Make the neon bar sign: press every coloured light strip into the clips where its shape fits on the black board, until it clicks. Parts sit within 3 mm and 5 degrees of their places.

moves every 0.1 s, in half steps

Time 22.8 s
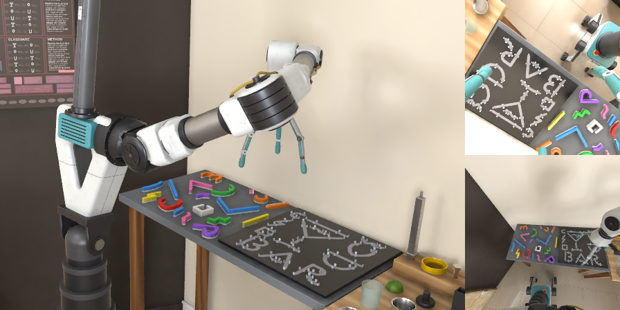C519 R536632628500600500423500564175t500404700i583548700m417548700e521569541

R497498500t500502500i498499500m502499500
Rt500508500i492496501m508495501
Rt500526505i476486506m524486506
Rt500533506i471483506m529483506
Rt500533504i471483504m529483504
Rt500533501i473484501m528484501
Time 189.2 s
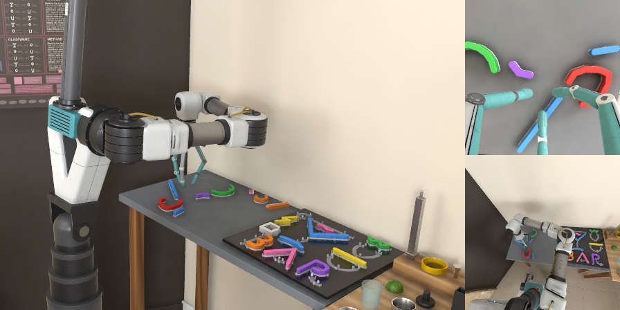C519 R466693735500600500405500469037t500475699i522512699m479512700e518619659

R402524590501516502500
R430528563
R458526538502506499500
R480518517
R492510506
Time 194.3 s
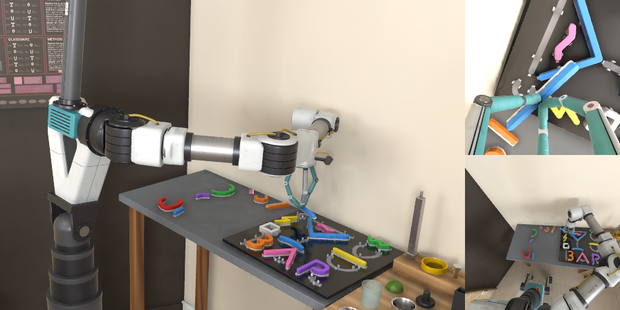C519 R569689684505600506421508439004t500490696i499507697m493505698e533616597

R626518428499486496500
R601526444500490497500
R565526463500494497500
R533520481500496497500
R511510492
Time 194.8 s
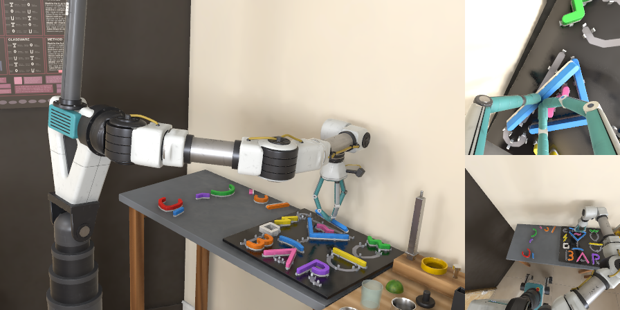C519 R589694673506600507426509434004t500490696i499507697m493505698e533618595

hold
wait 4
R496496501
hold
hold
R496490501t500520493i476479485m527483485
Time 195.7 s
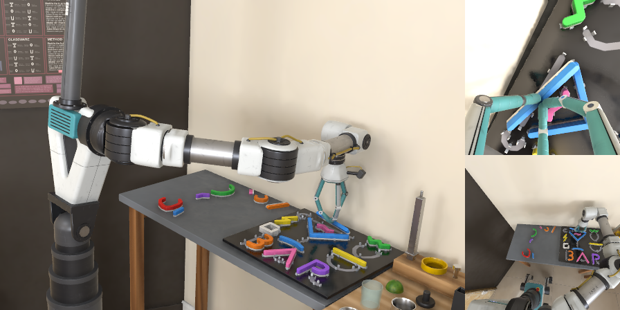C519 R590695673507600507426509433004t500490696i499507697m493505698e533618595

R494482502t500517494i480481487m524485487
R487470502501500502500t500515495i482482489m521487489
R474464504500500503500t500514496i484484490m519488490
R441466511497500510500t500513496i485484491m518489491e501486502
R407474518495500514500t500512497i486485492m517490492e500488497
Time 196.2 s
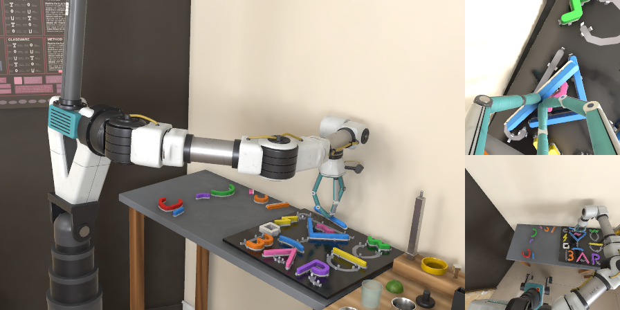C519 R586691674505600506426508433005t500490697i500507698m493505698e533617594

R380482525493500517500i487485492m516490492
R367488527492502520500t500511496i487486492
R364492527492502520500t500511496i488486492
R362496528492502520500m515491493
R362496528492500520500t500511497
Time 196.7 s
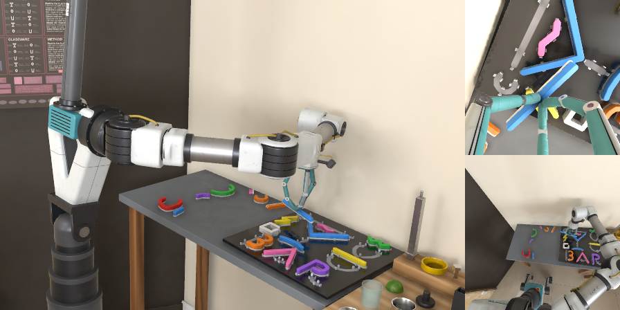C519 R559689679492600502425495434005t500489697i500507698m493505698e533616595

R362496528492500520500
R362498528492500523500i488486493
R362498528492502523500
R364498527491502521500e501512529
R365498529492502520500e501512532
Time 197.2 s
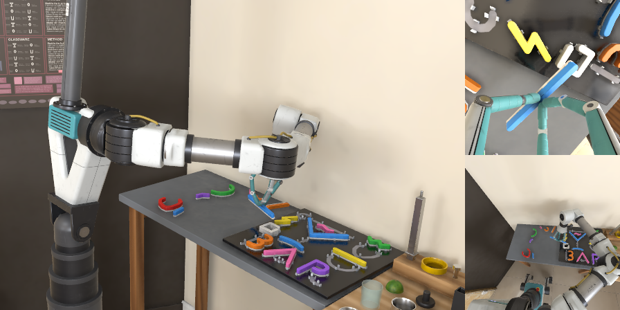C519 R530688685477597496426480435005t500489697i500506698m492504698e533619600

R363506530492500520500i489487493e500514534
R367516527492500520500
R379530524494500519500
R398540520495500516500
R426542514497502512500
